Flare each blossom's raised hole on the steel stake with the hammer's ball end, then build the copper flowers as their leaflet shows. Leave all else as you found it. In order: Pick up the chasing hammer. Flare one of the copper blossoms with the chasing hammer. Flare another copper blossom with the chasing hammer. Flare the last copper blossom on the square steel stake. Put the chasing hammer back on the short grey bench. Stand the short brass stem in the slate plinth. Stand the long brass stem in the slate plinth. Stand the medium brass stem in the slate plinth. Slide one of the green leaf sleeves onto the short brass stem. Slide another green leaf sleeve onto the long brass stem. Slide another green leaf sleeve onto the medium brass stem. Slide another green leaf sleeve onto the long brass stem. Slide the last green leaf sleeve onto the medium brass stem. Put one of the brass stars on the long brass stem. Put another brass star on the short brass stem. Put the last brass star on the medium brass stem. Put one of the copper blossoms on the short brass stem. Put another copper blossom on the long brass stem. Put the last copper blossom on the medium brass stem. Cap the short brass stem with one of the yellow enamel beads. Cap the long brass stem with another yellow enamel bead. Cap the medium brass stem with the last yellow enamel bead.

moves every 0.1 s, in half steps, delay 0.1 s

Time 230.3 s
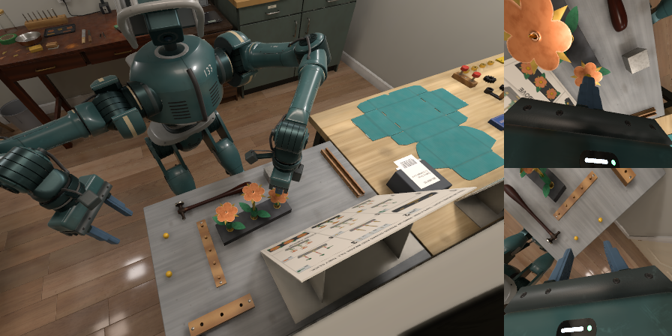C553 R425629308532595497491500400052e343604337 L517647343495600502531500595000e542584413

R517548517506422506500 L549438574498470504540e540460584
R515552517506418502500 L560448591498458506540e547466606
R513552517508418500500 L564458597500454508534e547480612
R513550517510418496500 L565464599500452508500e543492616
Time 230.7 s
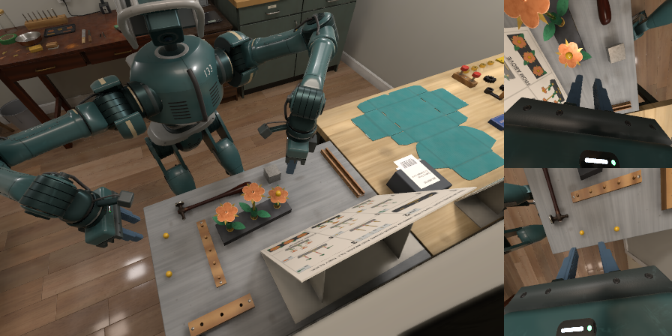C553 R429640311523596517545505411038e349600333 L526635356493600499511502599025e549577430

R513550517514418493500 L567470601500452508500e534502620
R509550514517420489500 L565476603502452510500e525510617
R509550514517424485500 L565482601502452510500
R509548514517432483500 L560492593502460508500
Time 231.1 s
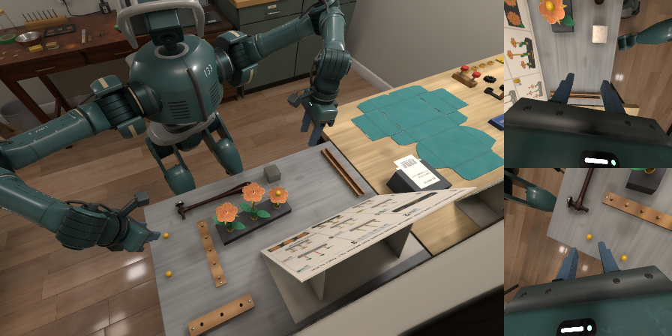C553 R431651315510592538589509455038e358597327 L541628378487599494474503597050e557577456

R507542512515444483500 L552502579502472506500
R504532508511466488500 L536510552502484504500
R502522506504486496500 L519514529
R500514502500496498500 L507510512
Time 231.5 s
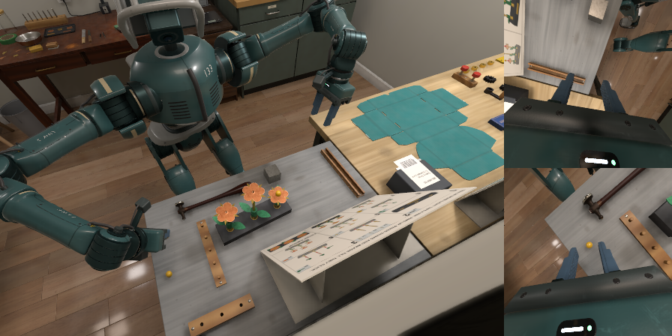C553 R433660318502586551600501495038e365599322 L551627395484598491453501588050e559584474

R500508502
R500504502500500500500 L500502500
R500502500
hold
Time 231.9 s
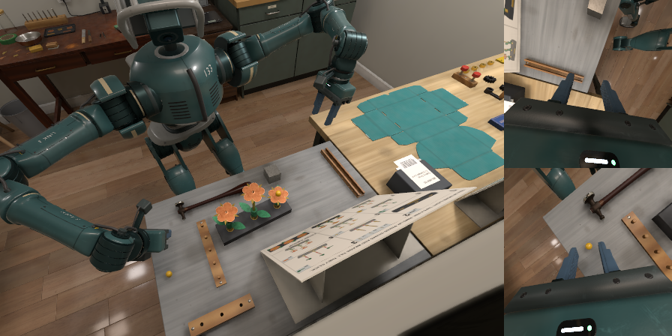C553 R433662318501586551600500497038e365600322 L552629396484598491453500588050e559585475

hold
R500508502500500500489
R500520506
R498534510
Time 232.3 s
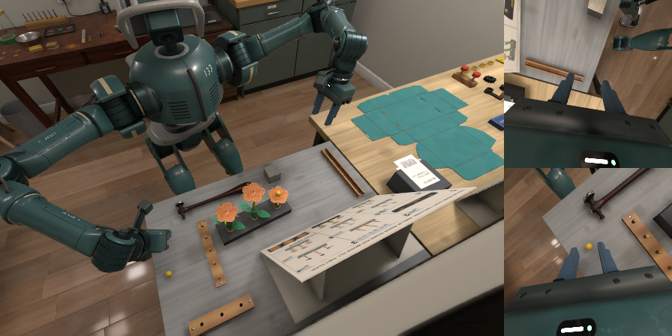C553 R433664319501586552600500497027e365601322 L552629396484598492453500588050e559585475

R497542512
R500534510e502504498
R500520504e504498498
R500512502
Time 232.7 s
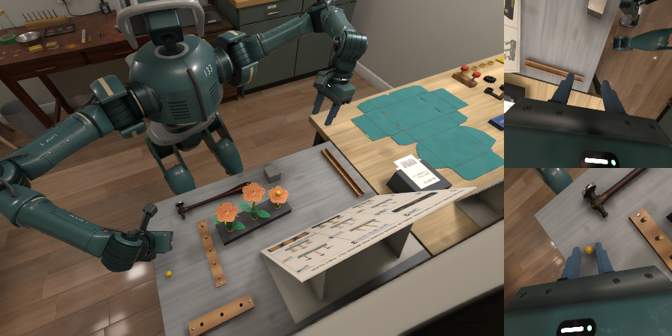C553 R433671321501586552600500497027e366602322 L552629396484598492453500588050e559585475

R500508502500500500473
hold
hold
hold
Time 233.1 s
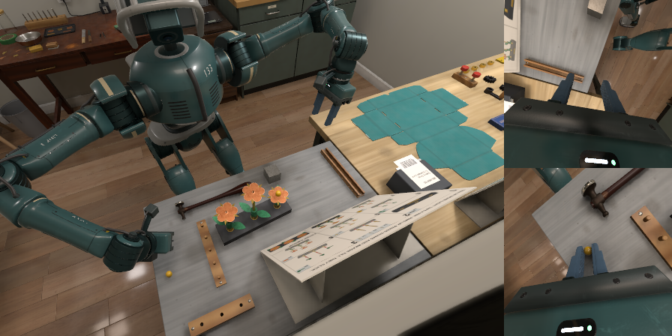C553 R432672321501586552600500497015e366602322 L552629396484598492453500588050e559585475

hold
R500494500
R502484500
R510464502
R524444505500504500500
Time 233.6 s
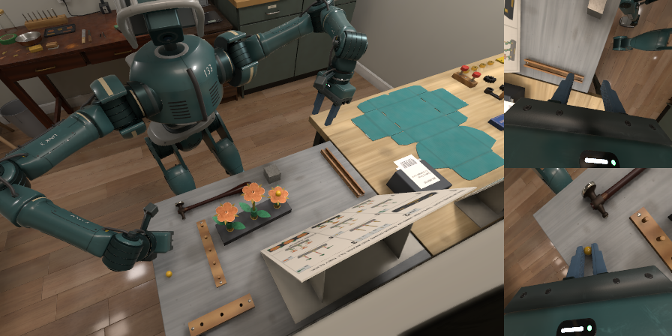C553 R433671321501586551600500497014e366602322 L552629396484598492453500588050e559585475

R552428510498512500500
R577422516498520500500
R591422518500524500500e551460490
R597426519500526500500e558454493
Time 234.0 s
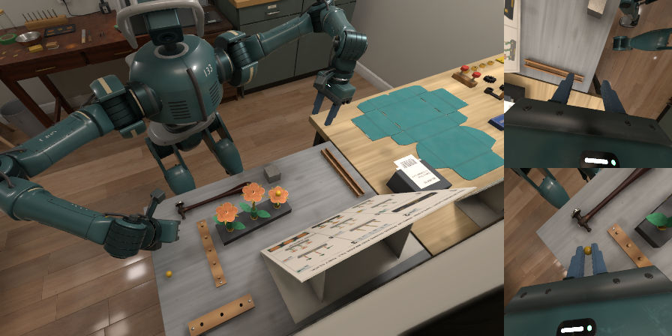C553 R443656323506587550599500488014e370597321 L552629396484598492453500588050e559585475

R599428519500528498500e558454497
R599430519500528498500
R601434519502528498500
R603438521502528498500
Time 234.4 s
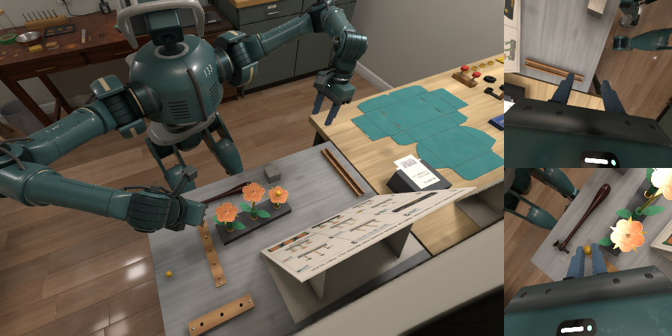C553 R465640327516587547595500468014e384587320 L552629396484598492453500588050e559585475

R605440521502526498500
R605444519502524498500e577464516
R597462519502520498500
R579480516500512498500
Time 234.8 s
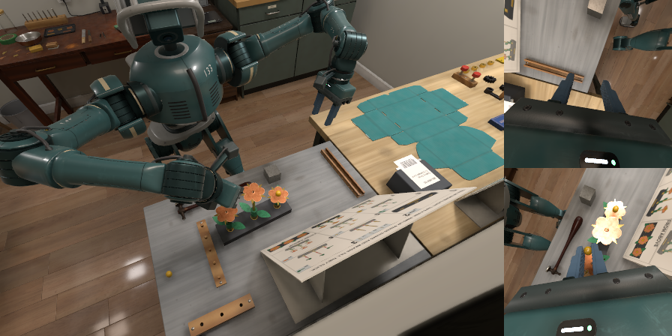C553 R491626332526586544586500448014e405578322 L552629396484598492453500588050e559585475

R546502508
R514514501
R500514500
R498508500
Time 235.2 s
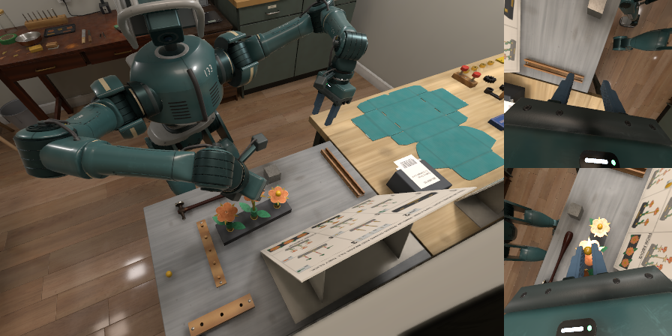C553 R500626333528586543584500445014e410579323 L552629396484598492453500588050e559585475

R500506500
hold
hold
hold
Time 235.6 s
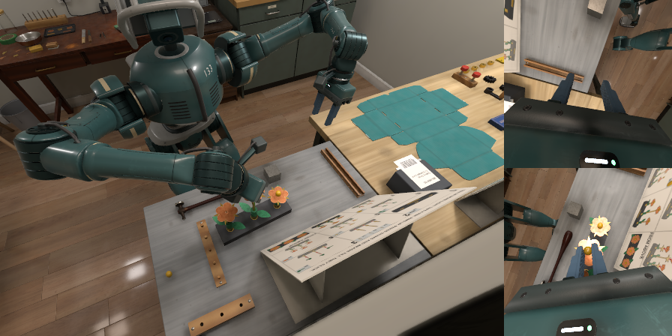C553 R500627333528586543584500446014e410579323 L552629396484598492453500588050e559585475

R498508500
R496514498
R498514498
R500510498
R500508500
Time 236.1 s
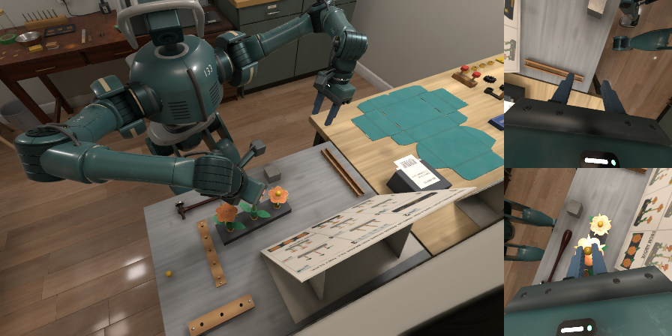C553 R499629333528586543584500446014e409580322 L552629396484598492453500588050e559585475

R500510500
R500510500
R500510498
hold
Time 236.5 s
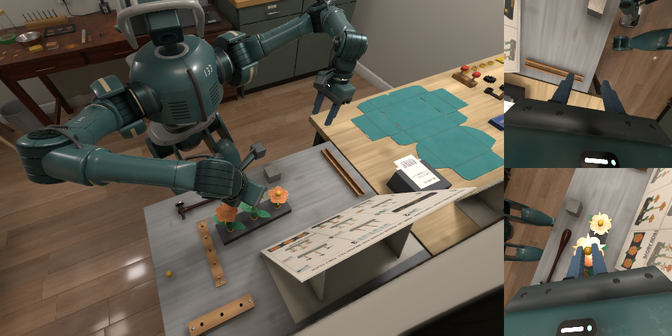C553 R499631333528586543584499446014e409581322 L552629396484598492453500588050e559585475

hold
hold
R500504500
R500502500500502502513
hold
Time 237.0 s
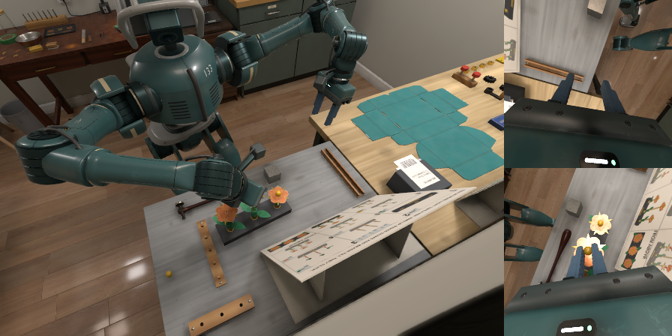C553 R499632333528586543584500445020e409581322 L552629396484598492453500588050e559585475

hold
R500498500
hold
R500494500
R500488500
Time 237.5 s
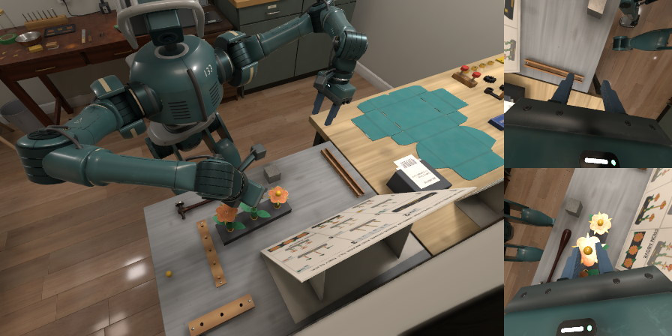C553 R499632333528586543584500445027e409581322 L552629396484598492453500588050e559585475

R500480500496500502500
R498476500488498507473
R498484500473500517500e527454529
R500494498463500526500e540442542
